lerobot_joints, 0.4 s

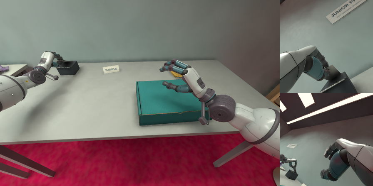R joints 47 67 -29 129 68 18 -4, 651 -159 215, 68 69 -27, 18 19 96, 50, tips 21 23 153, 30 93 154, 6 94 154. L joints 104 55 -83 66 -74 -22 158, 1054 509 129, 87 -3 -49, -49 2 -87, 0, tips 22 -50 152, 29 -66 154, 6 -66 154. Torso joints 334. Base. Head -5 42. Camera 248 -7 490, 74 -7 -67, -9 -100 0
{"right_j1.pos": 47.3, "right_j2.pos": 67.3, "right_j3.pos": -28.7, "right_j4.pos": 129.1, "right_j5.pos": 68.0, "right_j6.pos": 18.0, "right_j7.pos": -4.1, "right_grip.pos": 42, "right_thumb_x.pos": 21.3, "right_thumb_y.pos": 22.5, "right_thumb_z.pos": 153.1, "right_index_x.pos": 30.2, "right_index_y.pos": 93.2, "right_index_z.pos": 154.4, "right_middle_x.pos": 6.0, "right_middle_y.pos": 93.6, "right_middle_z.pos": 154.4, "left_j1.pos": 103.9, "left_j2.pos": 55.1, "left_j3.pos": -82.7, "left_j4.pos": 65.6, "left_j5.pos": -74.3, "left_j6.pos": -21.8, "left_j7.pos": 157.8, "left_grip.pos": 0, "left_thumb_x.pos": 21.9, "left_thumb_y.pos": -49.8, "left_thumb_z.pos": 152.2, "left_index_x.pos": 29.4, "left_index_y.pos": -65.8, "left_index_z.pos": 154.2, "left_middle_x.pos": 6.4, "left_middle_y.pos": -65.8, "left_middle_z.pos": 154.3, "t1.pos": 333.7, "forward.pos": 0.0, "left.pos": 0.0, "turn_left.pos": 0.0, "pan.pos": -5.1, "tilt.pos": 42.1}

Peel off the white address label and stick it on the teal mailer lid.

{"right_j1.pos": 47.3, "right_j2.pos": 67.3, "right_j3.pos": -28.8, "right_j4.pos": 129.1, "right_j5.pos": 68.0, "right_j6.pos": 18.0, "right_j7.pos": -4.1, "right_grip.pos": 43, "right_thumb_x.pos": 21.4, "right_thumb_y.pos": 22.8, "right_thumb_z.pos": 153.1, "right_index_x.pos": 30.2, "right_index_y.pos": 93.2, "right_index_z.pos": 154.4, "right_middle_x.pos": 6.3, "right_middle_y.pos": 93.3, "right_middle_z.pos": 154.6, "left_j1.pos": 104.5, "left_j2.pos": 54.9, "left_j3.pos": -82.3, "left_j4.pos": 65.2, "left_j5.pos": -74.0, "left_j6.pos": -20.8, "left_j7.pos": 157.4, "left_grip.pos": 0, "left_thumb_x.pos": 22.7, "left_thumb_y.pos": -60.4, "left_thumb_z.pos": 148.0, "left_index_x.pos": 29.6, "left_index_y.pos": -57.6, "left_index_z.pos": 150.5, "left_middle_x.pos": 6.4, "left_middle_y.pos": -61.8, "left_middle_z.pos": 153.3, "t1.pos": 333.7, "forward.pos": -0.1, "left.pos": -0.1, "turn_left.pos": 0.0, "pan.pos": -5.2, "tilt.pos": 41.9}
